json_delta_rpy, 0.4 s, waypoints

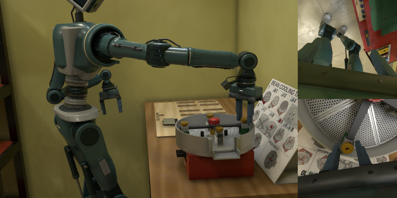R 352 -704 176, -1 1 -100, -9 100 1, 35. L 227 156 37, 0 -24 -97, 44 -87 22, 110. Base. Camera -527 -1516 549, 50 83 -24, 85 -52 -5

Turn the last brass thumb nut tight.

{"right": {"position": {"x": -0.1, "y": 0.1, "z": 0.1}, "rotation": {"roll": 0.0, "pitch": 0.0, "yaw": 6.8}, "grip": 0.30}, "base": {"forward": 0.0, "left": 0.1, "turn_left": 0.0}}
